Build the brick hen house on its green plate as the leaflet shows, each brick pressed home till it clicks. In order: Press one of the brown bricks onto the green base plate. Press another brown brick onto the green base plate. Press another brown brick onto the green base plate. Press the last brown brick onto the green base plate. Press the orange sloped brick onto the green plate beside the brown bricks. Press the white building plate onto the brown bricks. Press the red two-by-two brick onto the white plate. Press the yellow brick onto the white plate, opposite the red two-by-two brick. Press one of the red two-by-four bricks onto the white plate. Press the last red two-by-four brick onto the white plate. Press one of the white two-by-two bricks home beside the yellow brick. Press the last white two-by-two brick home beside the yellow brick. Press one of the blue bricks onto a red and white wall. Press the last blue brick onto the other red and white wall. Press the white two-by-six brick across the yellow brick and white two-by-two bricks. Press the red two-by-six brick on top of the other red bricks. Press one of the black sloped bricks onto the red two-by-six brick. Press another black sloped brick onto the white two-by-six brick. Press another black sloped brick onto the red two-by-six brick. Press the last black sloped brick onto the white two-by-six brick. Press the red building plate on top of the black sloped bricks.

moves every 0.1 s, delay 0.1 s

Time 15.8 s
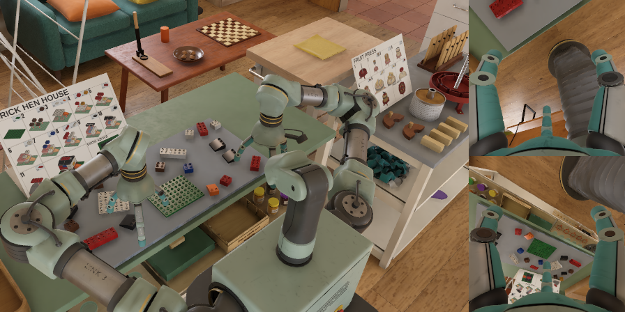C540 R533710490500600500428500430142t500418647i571541647m429541647e596674509 L451720444500600500572500570142t500582647i571459647m429459647e416667383

R500499498 L500499498
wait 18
B503498500
B510492500
B521483500
B531474500
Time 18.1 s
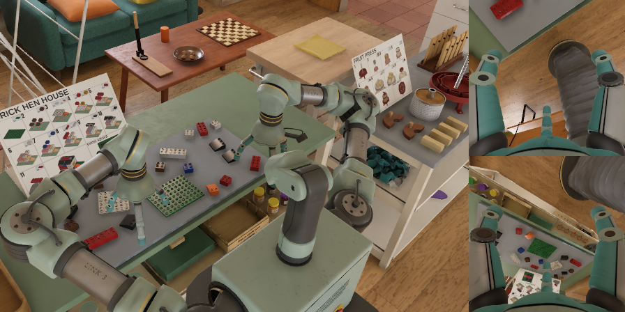C540 R532709491500600500428500430142t500418647i571541647m429541647e596674511 L451720445500600500572500570142t500582647i571459647m429459647e415667385

B540467500
B547462500
B552458500
B554456500
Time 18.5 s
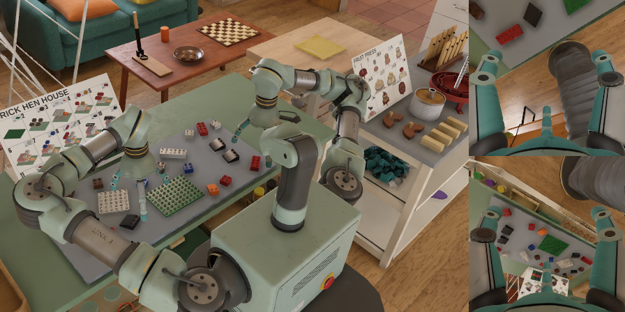C540 R530710517500600499428500431142t500418647i571541647m429541647e593674537 L448721472500600500572500570142t500582647i571459647m429459647e413667411

B553457500
B550460500
B545464499
R500497496 L500498496 B538469499
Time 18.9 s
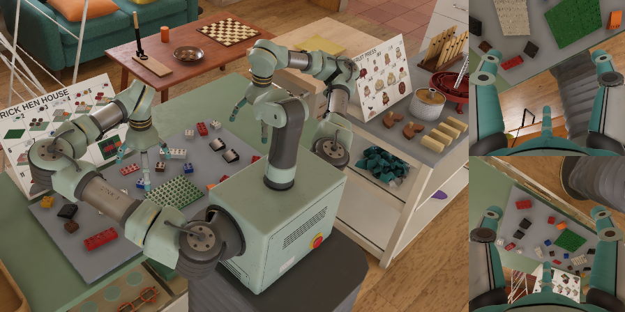C540 R528710540500600499428500430142t500418647i571541647m429541647e592674557 L447720495500600500572500570142t500582647i571459647m429459647e411667431

B529476500
B519485500
hold
hold
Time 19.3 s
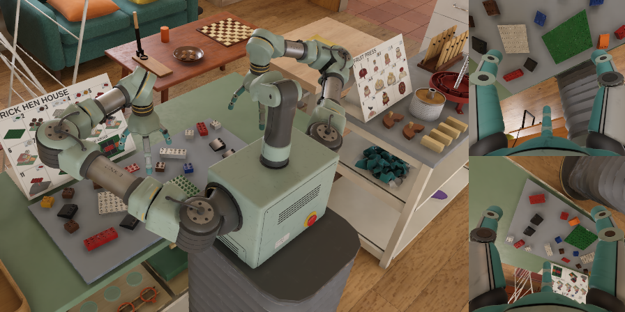C540 R527710554500600499428499431142t500418647i571541647m429541647e590673573 L445721509500600499572501569142t500582647i571459647m429459647e410666446

hold
hold
hold
hold
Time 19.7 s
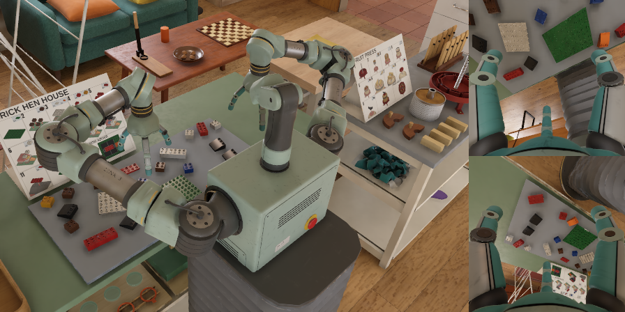C540 R527710552500600500428500430142t500418647i571541647m429541647e590673573 L445720506500600500572500570142t500582647i571459647m429459647e410666447

hold
hold
hold
hold
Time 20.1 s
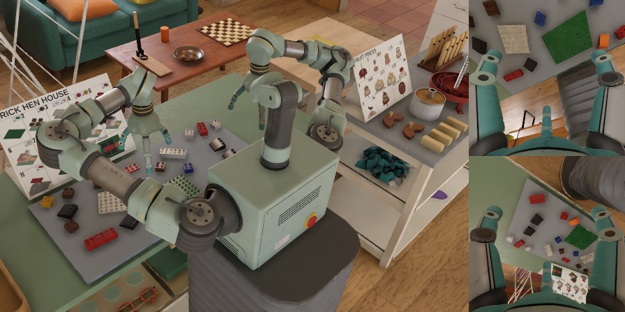C540 R527710554500600499428500431142t500418647i571541647m429541647e590674573 L445720508500600500572500569142t500582647i571459647m429459647e410667447

hold
hold
R500500499 L500500499
R500505499e498506500 L500505499e500507501
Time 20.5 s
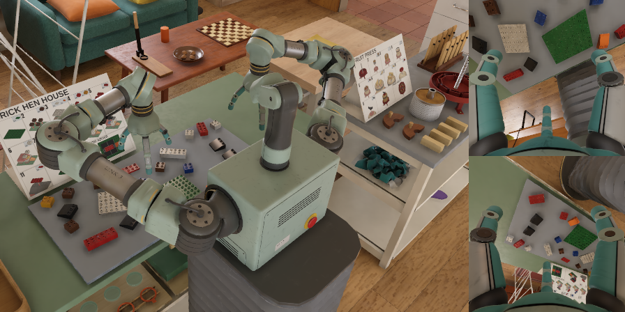C540 R527710553500600500428500431142t500418647i571541647m429541647e590674573 L445720508500600500572500569142t500582647i571459647m429459647e410667447

R500513498e498514500 L500513498e500515501
R500522498e499524501 L500523498e500524501
R500528498e499529501 L500529498e500529501
R500529498e499530501 L500530498e500530501
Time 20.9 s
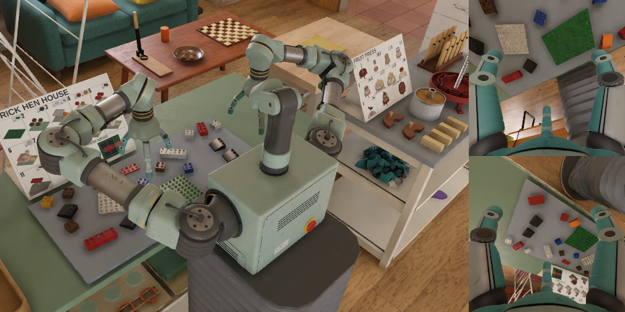C540 R527716553500600500428500431142t500418647i571541647m429541647e591678573 L445726508500600500572500569142t500582647i571459647m429459647e410671447

R500528498e499529501 L500528498e500529501
R500522498e498525500 L500522498e500525501
R500513498e498518500 L500513498e501518501
hold
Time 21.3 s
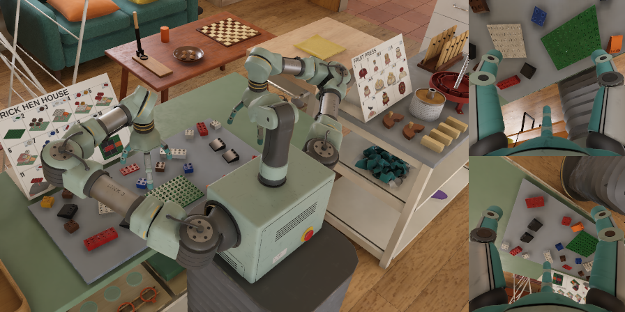C540 R527725553500600500428500431142t500418647i571541647m429541647e591688573 L445736508500600500572500569142t500582647i571459647m429459647e410681447

hold
hold
hold
R500500499
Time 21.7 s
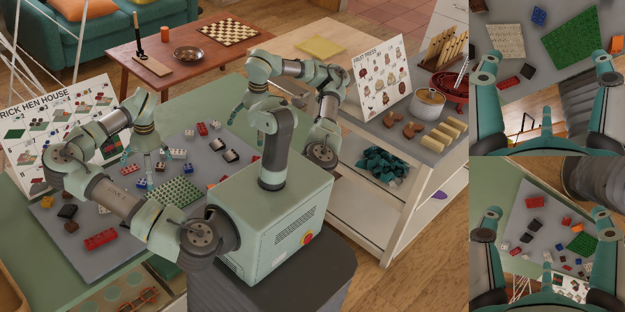C540 R527726553500600500428500431142t500418647i571541647m429541647e590690573 L445736507500600500572500570142t500582647i571459647m429459647e410683447

Rt500501500i499500500m501500500 Lt500499500i499501500m501501500
R500499500500497500500t500509500i492496500m508496500 L501497502500501500500t500491500i492505500m508505500
R499498503500493500500t500512500i490494500m510494500 L501493508500502500500t500488500i490506500m510506500
R498501508500486500500t500511500i491494500m509494500 L501492519500504500500t500489500i490505500m510505500
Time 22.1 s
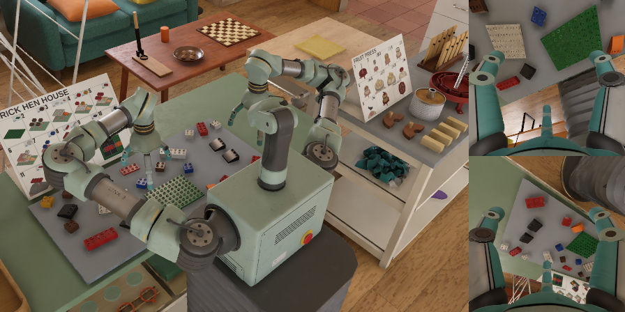C540 R527726553500600500429500429136t500424647i566538647m434538647e590690573 L445736508500600500572500569137t500577647i566462647m434462647e410683447

R496507515500480500500t500508499i491495499m509495499 L501496531500506500500t500492500i491505500m509505500
R494519522501473500500t500506500i491495500m509495500 L502504544501508500500t500494500i490505500m510505500
R493532528501467500500t500505500i491495500m509495500 L503512554501509500500t500495500i490506500m510506500
R493543528501467500500t500506500i490494500m510494500 L503520559501509500500t500495500i491506500m509506500
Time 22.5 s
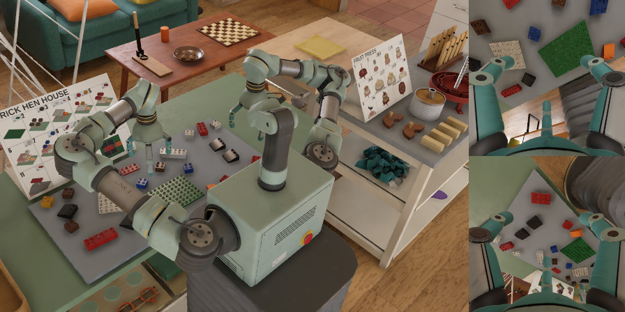C540 R525732561500600500454500411109t500435647i553531647m447531647e591691573 L446736522500600500578500562108t500565647i552469647m448469647e417681459

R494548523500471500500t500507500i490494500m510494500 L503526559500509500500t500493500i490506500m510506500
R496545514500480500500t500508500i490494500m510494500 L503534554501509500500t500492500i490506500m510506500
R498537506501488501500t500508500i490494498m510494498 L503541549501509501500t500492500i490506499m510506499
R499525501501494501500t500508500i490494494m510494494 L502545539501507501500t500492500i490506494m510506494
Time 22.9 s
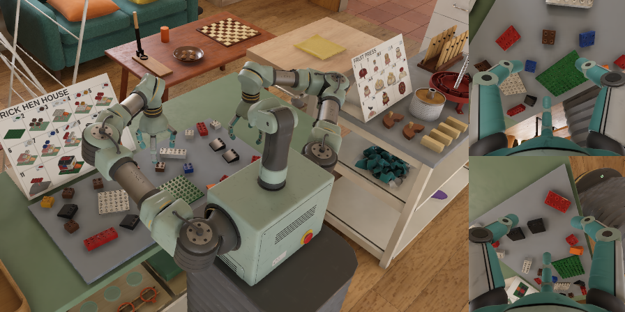C540 R524748568501600499481499402084t500444647i541524646m459524646e592698573 L447747543501600499584500554084t500556647i541477647m459477647e428688475

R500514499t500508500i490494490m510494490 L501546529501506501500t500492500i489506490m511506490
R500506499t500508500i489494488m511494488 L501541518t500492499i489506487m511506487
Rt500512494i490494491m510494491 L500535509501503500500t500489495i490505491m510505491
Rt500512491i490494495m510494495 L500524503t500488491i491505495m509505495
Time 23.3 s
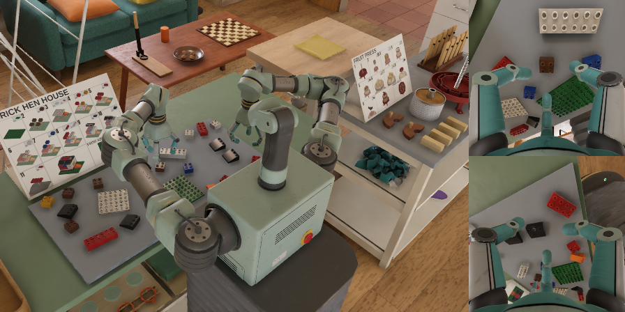C540 R524752568500600500483500401059t500453647i529517635m471517635e593700573 L447761551500600499587501549059t500547646i528484635m472484635e434696481

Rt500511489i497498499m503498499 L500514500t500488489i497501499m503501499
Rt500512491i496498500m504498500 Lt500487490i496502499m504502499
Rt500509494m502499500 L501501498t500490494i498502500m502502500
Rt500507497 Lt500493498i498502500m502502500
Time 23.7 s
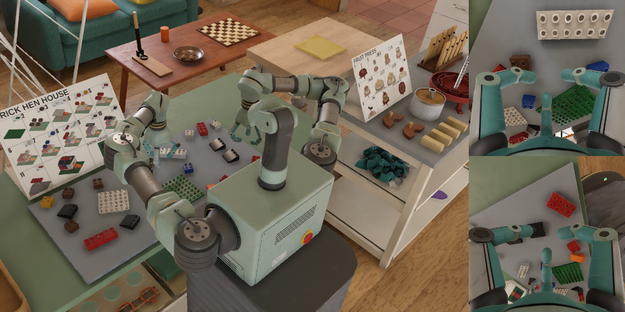C540 R523752568500600500483500401039t500470634i522513633m478513633e593700573 L447766552500600499588500548039t500530634i522487633m478487633e435700483

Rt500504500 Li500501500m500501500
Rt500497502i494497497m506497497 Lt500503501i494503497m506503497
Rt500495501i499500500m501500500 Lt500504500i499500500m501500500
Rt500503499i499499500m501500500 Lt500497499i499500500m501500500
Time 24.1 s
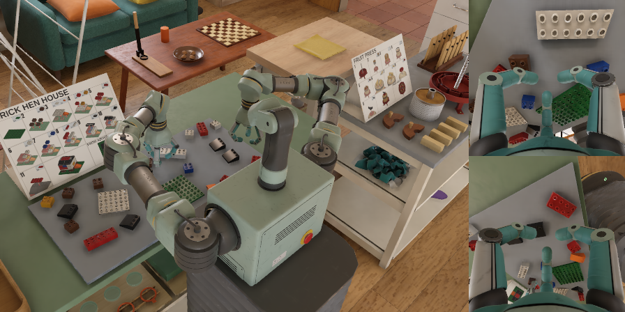C540 R524752568500600500483500401032t500472634i519511632m481511632e593700573 L447766552500600500588500548032t500528634i519489631m481489631e435700482

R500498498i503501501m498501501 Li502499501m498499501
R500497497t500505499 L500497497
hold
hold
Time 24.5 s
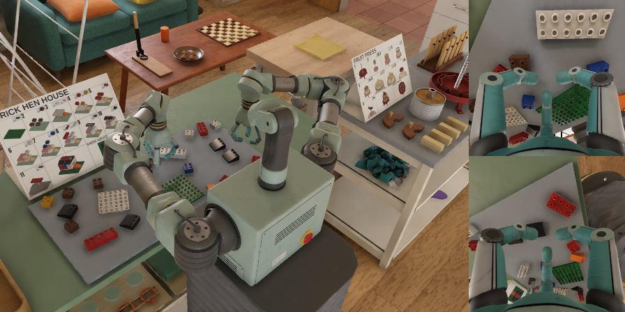C540 R524752568500600500483500401031t500476633i521512633m480512632e593700573 L447766552500600500588500548031t500524632i520488632m480488632e434700482

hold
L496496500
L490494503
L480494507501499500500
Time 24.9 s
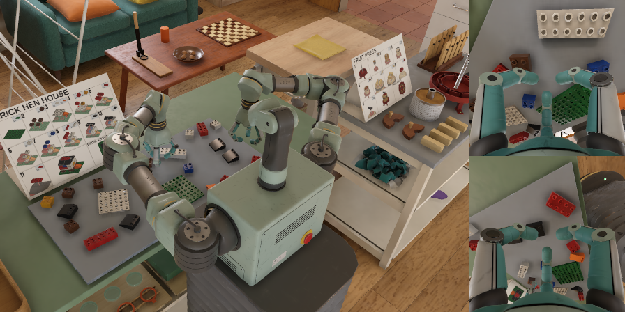C540 R523752567500600500483500401032t500476633i521512633m480512632e593700573 L447766552500600500588500548031t500524632i520488632m480488632e434700482

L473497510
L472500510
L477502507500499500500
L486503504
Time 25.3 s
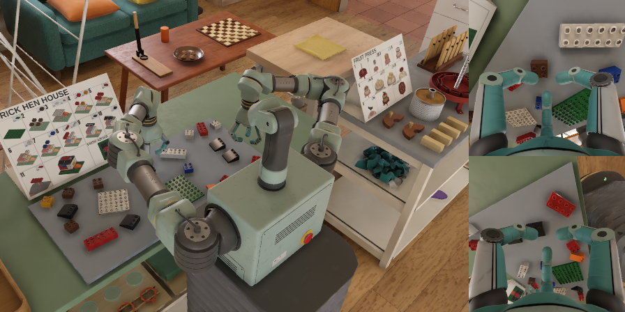C540 R523752568500600500483500401032t500476633i521512633m480512632e593700573 L438765556500600500587500549031t500524632i520488632m480488632e437700484

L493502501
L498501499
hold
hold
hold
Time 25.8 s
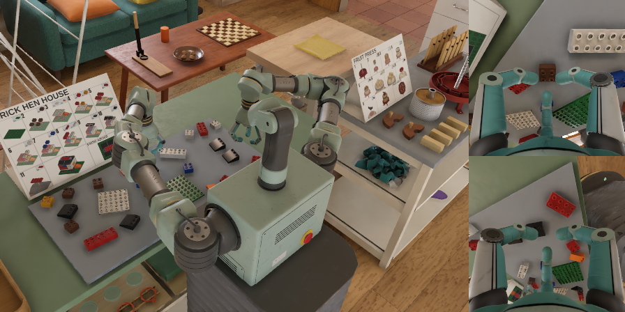C540 R524752567500600500483500401032t500476633i521512633m480512632e593700573 L435766557500600500587500549031t500524632i520488632m480488632e439702486

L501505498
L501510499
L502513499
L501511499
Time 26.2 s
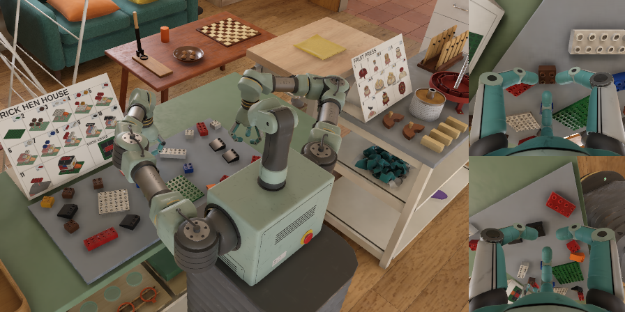C540 R524752567500600500483500401032t500476633i521512633m480512632e593700573 L435769557500600500587500549031t500524632i520488632m480488632e440703486

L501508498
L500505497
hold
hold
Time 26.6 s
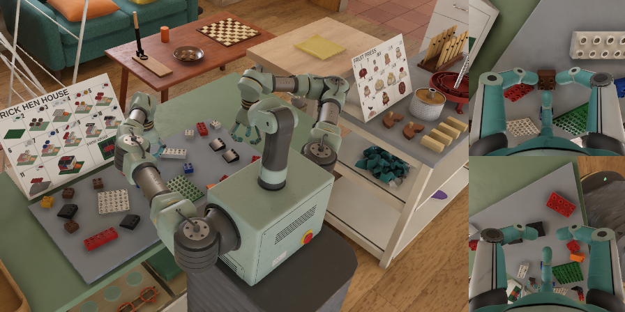C540 R524752568500600500483500401032t500476633i521512633m480512632e593700573 L435772557500600500587500549031t500524632i520488632m480488632e440705487

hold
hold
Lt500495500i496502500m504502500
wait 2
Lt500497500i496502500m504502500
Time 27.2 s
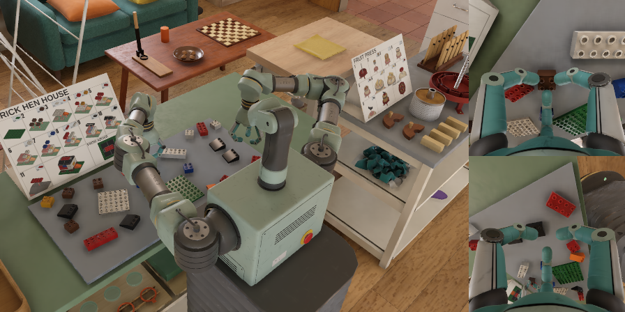C540 R524752568500600500483500401032t500476633i521512633m480512632e593700573 L435772557500600500587500549025t500520632i518490632m482490632e440705486

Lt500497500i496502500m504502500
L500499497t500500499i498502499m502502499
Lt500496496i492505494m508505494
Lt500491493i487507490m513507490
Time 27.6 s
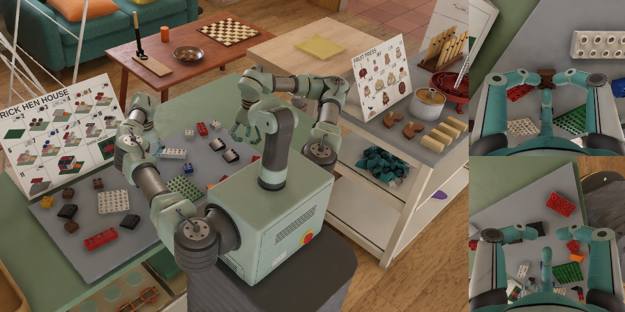C540 R524752567500600500483500401032t500476633i521512633m480512632e593700573 L435772557500600500587500549022t500519633i517491633m483491633e440705486

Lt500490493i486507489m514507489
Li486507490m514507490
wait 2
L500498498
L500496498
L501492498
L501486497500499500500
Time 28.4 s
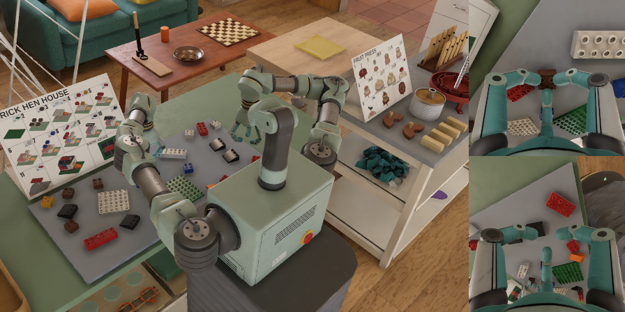C540 R524752568500600500483500401032t500476633i521512633m480512632e593700573 L435772557500600500587500549022t500520632i517491632m483491633e440705487

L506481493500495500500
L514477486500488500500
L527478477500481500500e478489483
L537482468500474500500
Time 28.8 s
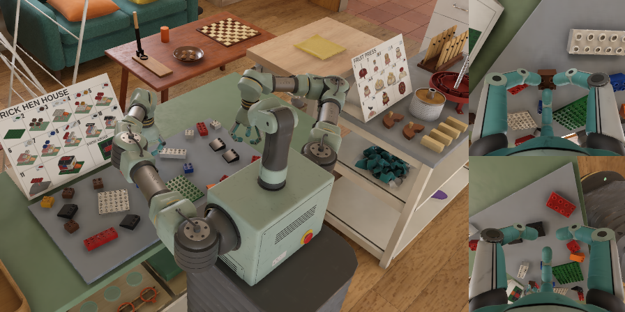C540 R524752568500600500483500401032t500476633i521512633m480512632e593700573 L438766555500600500583500556022t500520632i517491632m483491633e435700483

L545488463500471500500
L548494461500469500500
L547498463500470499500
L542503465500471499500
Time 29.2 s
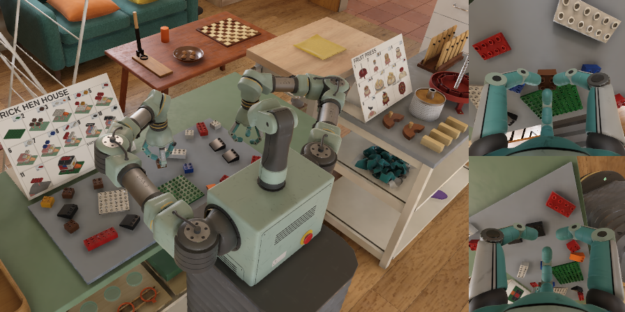C540 R523752567500600500483500401032t500476633i521512633m480512632e593700573 L453762543499600501559500581022t500519632i517491632m483491633e428699476

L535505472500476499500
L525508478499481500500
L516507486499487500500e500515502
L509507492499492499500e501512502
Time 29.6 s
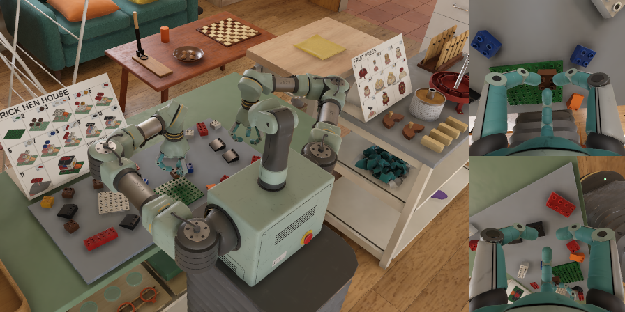C540 R524752567500600500483500401032t500476633i521512633m480512632e593700573 L464764535500600501536499593022t500519632i517491632m483491633e426702475

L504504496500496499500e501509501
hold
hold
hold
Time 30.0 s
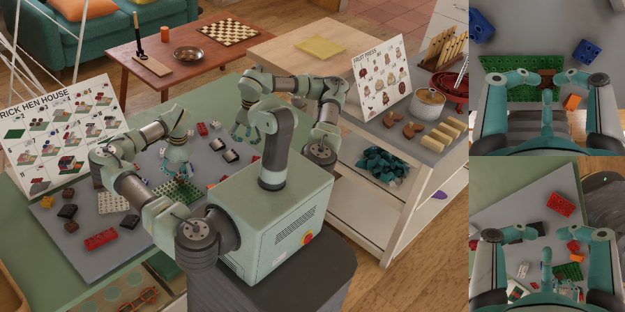C540 R523752568500600500483500401032t500476633i521512633m480512632e593700573 L466766533500600500529500596022t500519632i517491632m483491633e426705475

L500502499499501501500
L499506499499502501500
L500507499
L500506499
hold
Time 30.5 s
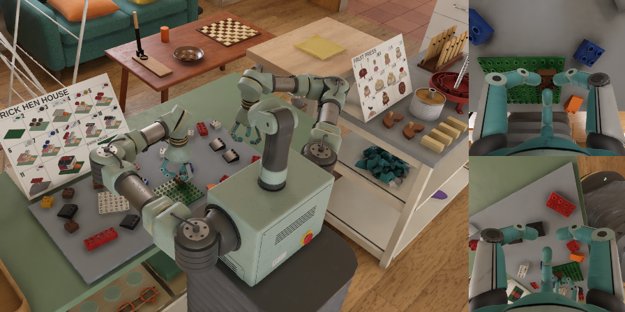C540 R524752568500600500483500401032t500476633i521512633m480512632e593700573 L466768533499600499531501595022t500519632i517491632m483491633e427706476

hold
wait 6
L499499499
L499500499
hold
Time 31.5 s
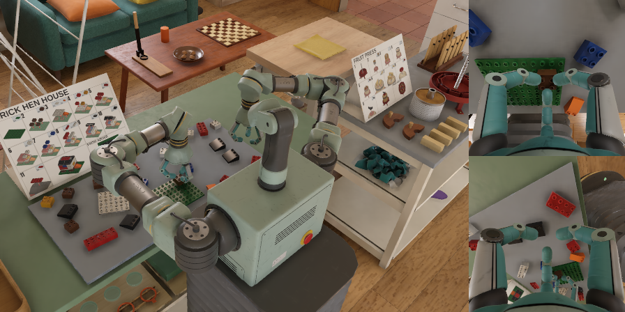C540 R524752568500600500483500401032t500476633i521512633m480512632e593700573 L466769533499600499531501595022t500519632i517491632m483491633e427707476

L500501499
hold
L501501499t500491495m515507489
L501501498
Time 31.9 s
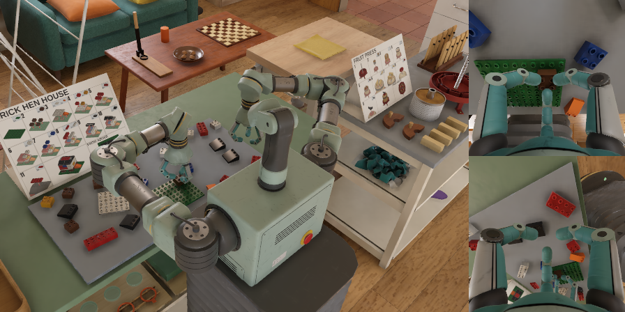C540 R524752567500600500483500401032t500476633i521512633m480512632e593700573 L466769533499600499531501595022t500519632i517491632m483491633e427707476

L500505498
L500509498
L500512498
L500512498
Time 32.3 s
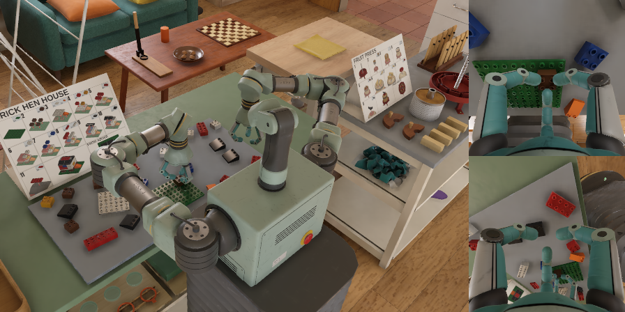C540 R524752567500600500483500401032t500476633i521512633m480512632e593700573 L466771533499600499531501595023t500519632i517491632m483491632e427707476

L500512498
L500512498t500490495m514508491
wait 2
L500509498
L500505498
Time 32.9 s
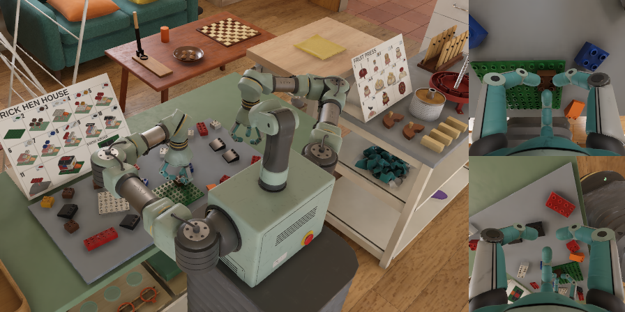C540 R524752567500600500483500401032t500476633i521512633m480512632e593701573 L466771533499600500531500595023t500519631i517490631m483490631e427708476

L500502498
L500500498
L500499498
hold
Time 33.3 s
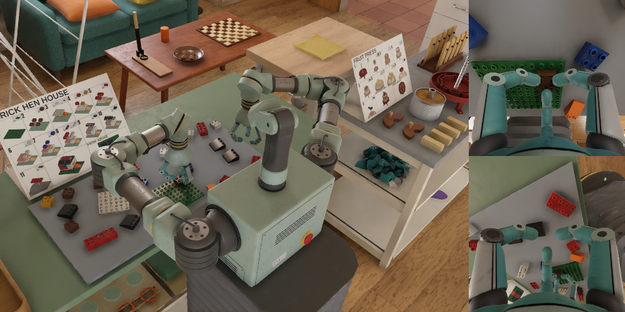C540 R523752568500600500483500401032t500476633i521512633m480512632e593701573 L466771534499600499531501595023t500519632i517490632m483490632e427708476

R500498498
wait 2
Lt500495497i492504495m508504495
Lt500500499i499500500m501500500
Lt500502500i501499500m499499500
Lt500503500i503498500m497498500
L500500498t500504500m497498500
Lt500503500
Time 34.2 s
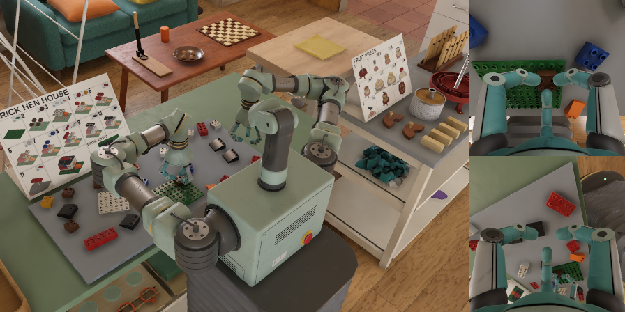C540 R523752567500600500483500401032t500476633i521512633m480512632e593700573 L466771533499600499531501595025t500520632i518489632m482490632e427708476

Lm498499500
hold
L500498498
L500497498
L499492498i501500500
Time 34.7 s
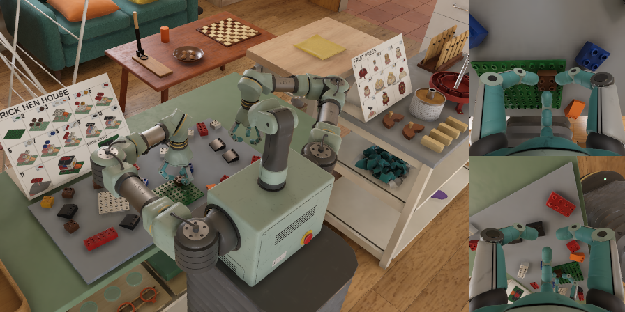C540 R523752567500600500483500401032t500476633i521512633m480512632e593700573 L466771533499600499531501595031t500523632i520488632m479488632e427708476

L498486499500501500500t500501501
L489481498500502500500
L476479497500504500500
L459481495500506500500
